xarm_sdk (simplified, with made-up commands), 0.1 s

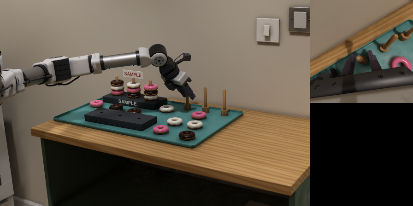R 1014 -31 63, 61 -2 -79, -3 -100 0, 36. Camera -260 -1463 624, 59 76 -29, 78 -62 -5
arm.set_servo_cartesian([1014.2, -31.1, 63.0, 179.8, -37.4, -1.8])
arm.set_gripper_position(282)

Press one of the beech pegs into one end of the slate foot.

arm.set_servo_cartesian([1014.0, -31.0, 62.9, 179.8, -37.4, -1.8])
arm.set_gripper_position(3)
